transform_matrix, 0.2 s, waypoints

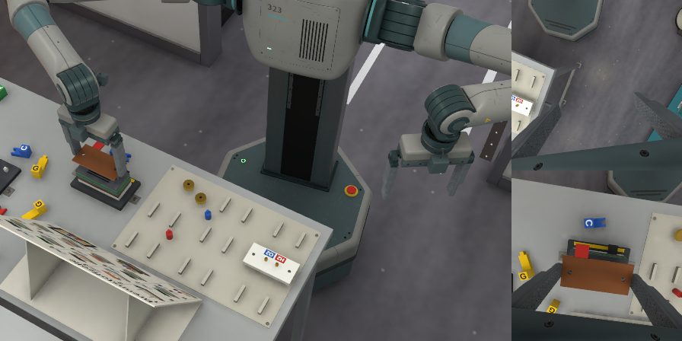R 512 -364 960, 0 0 -100, 17 99 0, 120. L 449 360 1092, 0 0 -100, -39 92 0, 128. Base. Camera 1325 264 2279, -56 -17 -81, -31 95 2
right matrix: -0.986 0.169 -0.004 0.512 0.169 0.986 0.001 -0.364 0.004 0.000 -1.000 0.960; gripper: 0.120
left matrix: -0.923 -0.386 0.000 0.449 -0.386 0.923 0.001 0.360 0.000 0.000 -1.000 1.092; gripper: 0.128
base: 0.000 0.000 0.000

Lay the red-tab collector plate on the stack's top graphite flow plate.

right matrix: -0.988 0.157 0.002 0.512 0.157 0.988 0.002 -0.364 -0.002 0.002 -1.000 0.958; gripper: 0.115
left matrix: -0.924 -0.384 0.001 0.449 -0.384 0.924 0.001 0.360 -0.001 0.000 -1.000 1.092
base: 0.001 0.000 0.000
